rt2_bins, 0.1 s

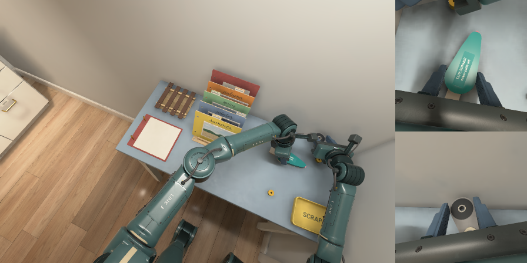R 752 -115 868, 76 30 -57, 37 -93 1, 44. L 632 -36 825, 7 -42 -90, -98 -18 1, 54. Base. Camera 234 143 1567, 36 21 -91, 54 -84 2

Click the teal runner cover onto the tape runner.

0 128 128 128 128 128 128 172 128 128 128 128 128 128 152 128 128 128
